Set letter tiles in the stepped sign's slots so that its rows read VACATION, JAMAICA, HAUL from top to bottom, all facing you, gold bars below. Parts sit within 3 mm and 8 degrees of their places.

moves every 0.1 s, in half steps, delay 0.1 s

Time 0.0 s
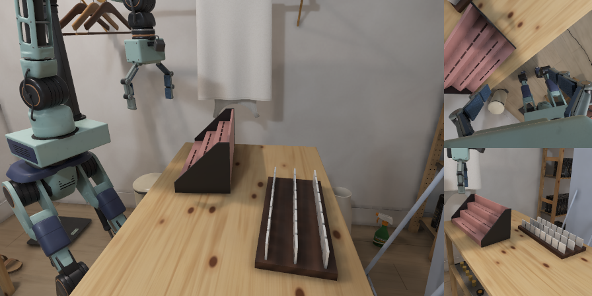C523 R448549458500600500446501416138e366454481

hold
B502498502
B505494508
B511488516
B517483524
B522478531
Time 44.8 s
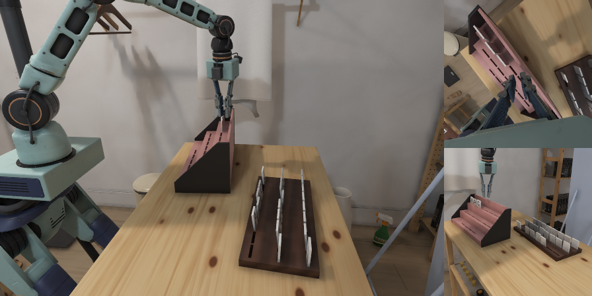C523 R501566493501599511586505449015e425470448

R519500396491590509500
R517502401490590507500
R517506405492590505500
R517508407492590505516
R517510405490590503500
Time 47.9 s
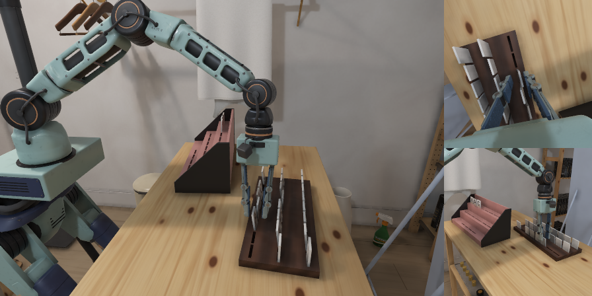C523 R520603398498599485402501521031e449493437

R500506500
hold
hold
hold
hold
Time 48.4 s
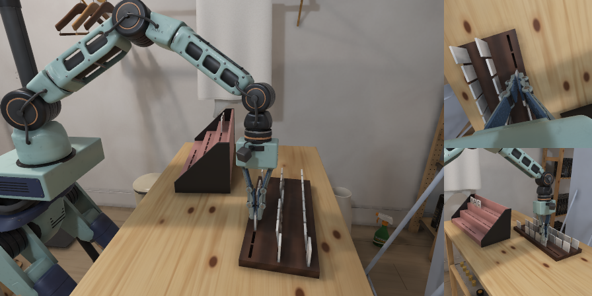C523 R520604398499599485402502521004e449494437

hold
R500496500
R500494500
R500486500
R500476500
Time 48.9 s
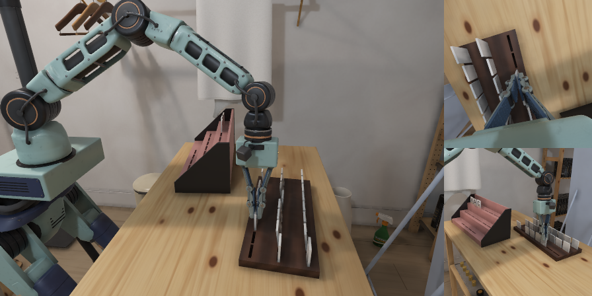C523 R520604398499599485402502521004e449494438

R498458502500498502500
R496440504500494502500
R491418513502488502500
R484406523502480504500
R475406538502472504500
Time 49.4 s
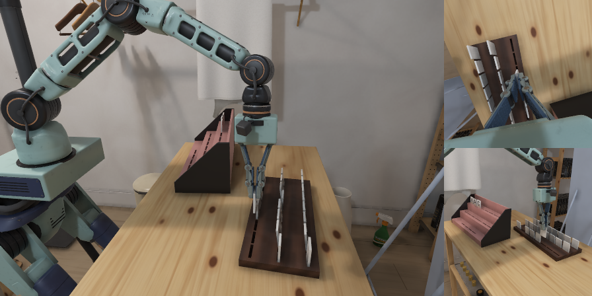C523 R519587400499599486401501515004e444487438

R469412548504464506500
R464420559507452508500
R463430569507440510500
R460444579507430510500
R460456583509422507500
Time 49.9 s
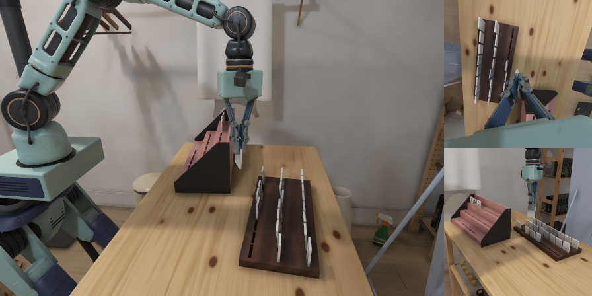C523 R509565415499599489405496470004e429472440

R464468585509416507500
R468478585511414507500
R474490582510414505500
R476496580510414503500
R480500580508414501500
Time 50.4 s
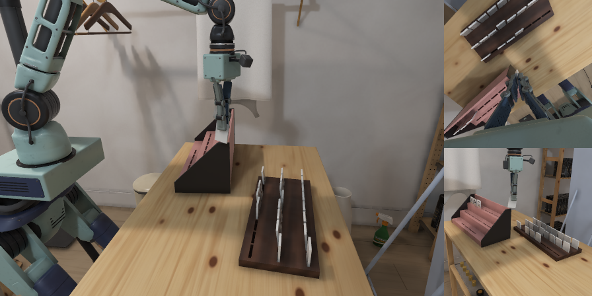C523 R500559438499600497456497410004e416464440

R484502581508414499500
R486508583510412499500
R488510585510414497500
R492514585508414497500
R494516589508414495500e509506515
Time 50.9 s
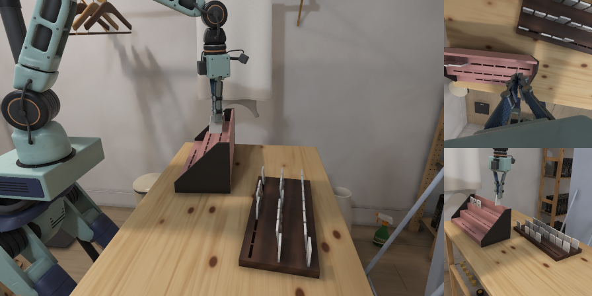C523 R495560461500600504536504407004e413462441

R499518592510414493500
R501520594509416491500
R507522596507420491500
R511522593507428491500
R510522584505442492500
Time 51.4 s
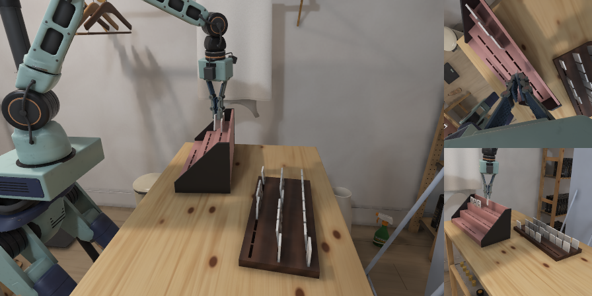C523 R495566487500599511592504461004e418466445

R509520566506456494500
R507526546506468496500
R506530526504480496500
R503526510502490498500
R500518502
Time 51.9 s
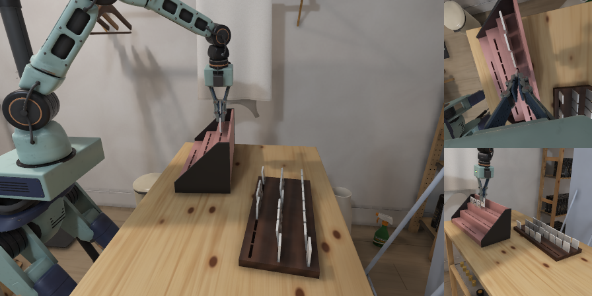C523 R497573500500599515600501494004e425471449

hold
hold
R500500500
hold
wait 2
R500504500500502498500
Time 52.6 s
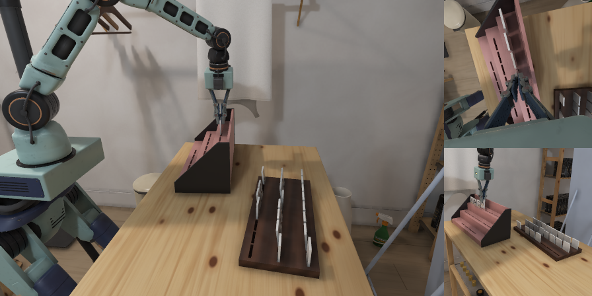C523 R497575500500599515600501494004e426472449

R500508502
R500514502500502498500
R500518500
R500518498
R500516498
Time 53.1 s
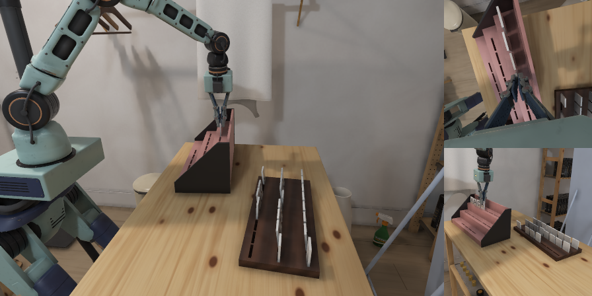C523 R497578501502599515600499492004e427472449

R500512500
hold
hold
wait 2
R500500500500500500510
R500500500500500500509
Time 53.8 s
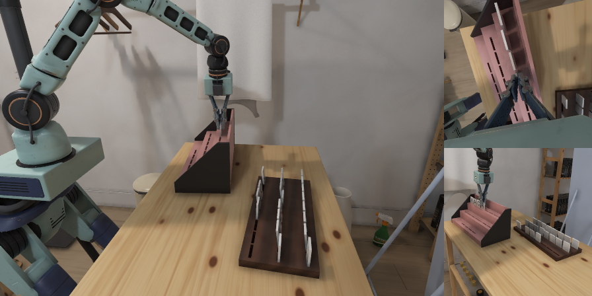C523 R497580501502599515600499492004e427472450

hold
hold
hold
hold
R500494500
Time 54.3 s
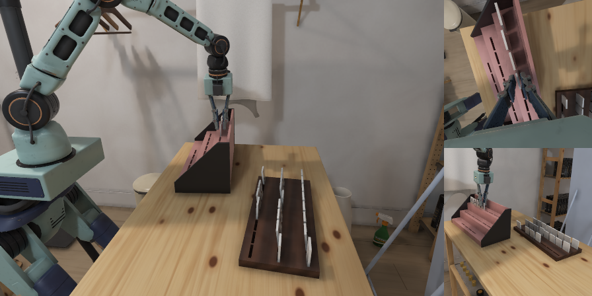C523 R497580501502599515600499492015e427472450

R500484500
R500470500
R500454498500502500500
R509450489498514502500
R524460474498532504500
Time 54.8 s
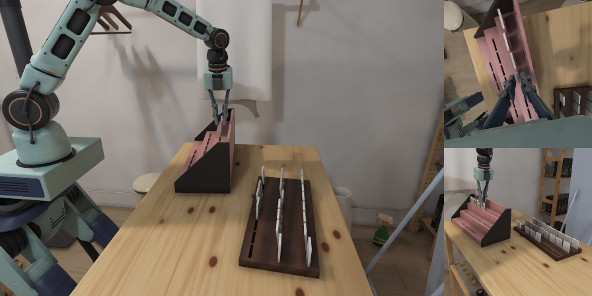C523 R497574500502599515600499492015e425471449

R541478457498552504500
R554492442498572506500
R560502438498586506500
R560510440496588506500
R554516442498588504500
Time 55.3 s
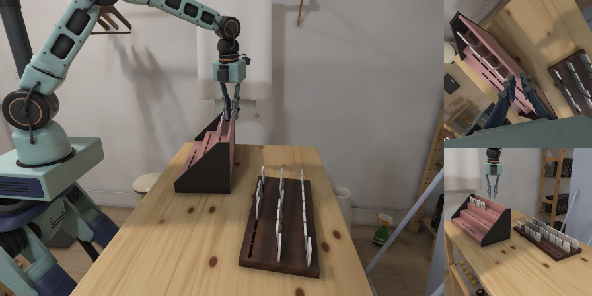C523 R509568488505599511581503441015e427472449

R552518444498590502500
R550520446500588500500
R550522448500588500500
R550524446502588500534
R550524446502590498500
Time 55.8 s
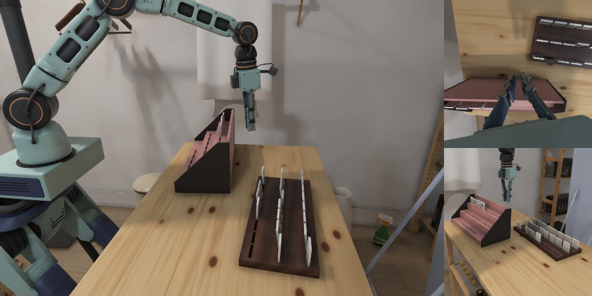C523 R524573473508600505509504401015e435480451

R550526446502590496500
R548526448502590496500
R550530446504590496500
R552532446506588494500
R554534442505588492500
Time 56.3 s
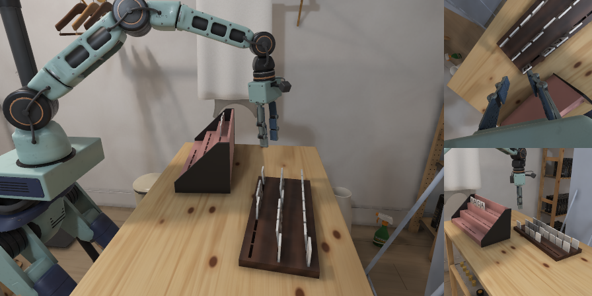C523 R538580459512599499431507428049e444490453

R558536440505588490500
R556538440505582490500
R552538444505572492500
R545538451505558492500
R535536463504544494500
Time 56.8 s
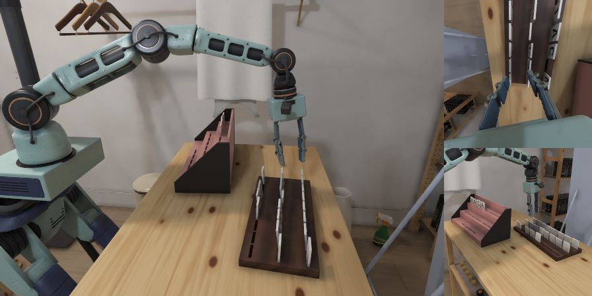C523 R553590443516599493401515498049e455508449

R523528478502528494500
R511522491502512496500
R502512498500504498500
hold
R500500502
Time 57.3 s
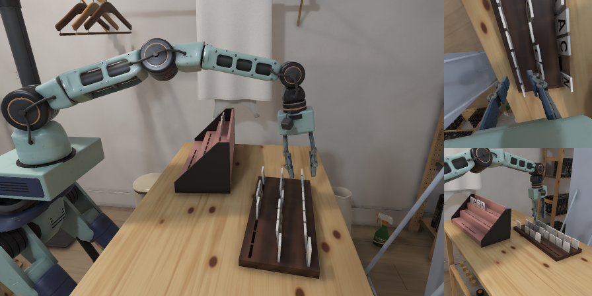C523 R558597437517598491404519522049e459517446

hold
hold
hold
hold
R502510500504498500500
R504520500
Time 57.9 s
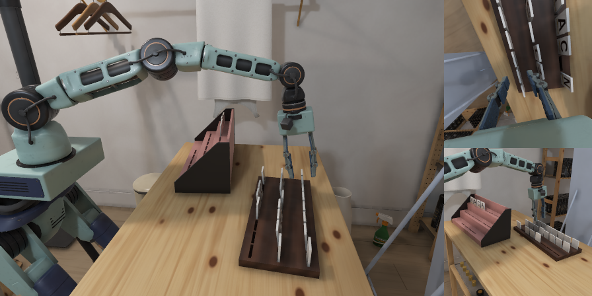C523 R558597438518598492404519521049e459517446

R504530498504500498500
R502530502502500498500
R498524500
R500516500500500500460
R500508500500500500460
